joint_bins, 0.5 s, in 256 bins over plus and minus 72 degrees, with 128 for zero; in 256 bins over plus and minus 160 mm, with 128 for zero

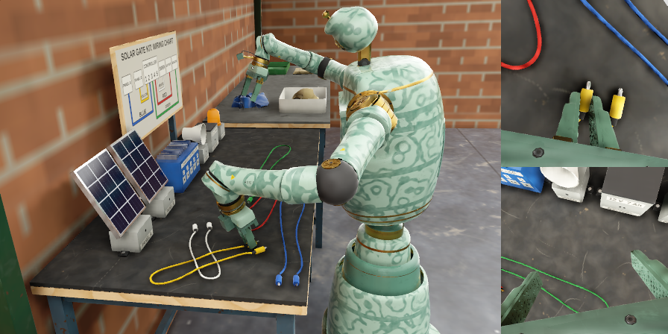R joints 97 71 -63 107 128 -109 43, 511 -358 1080, 35 18 -92, 47 -88 0, 110. L joints 63 75 -64 104 132 -108 -79, 389 384 856, -25 -23 -94, -65 76 -1, 13. Torso joints 272. Base. Camera 189 1393 1465, 17 -92 -36, -98 -17 -4

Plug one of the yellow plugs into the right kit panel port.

128 128 128 128 128 128 128 255 143 131 131 124 144 119 162 0 128 128 128 128
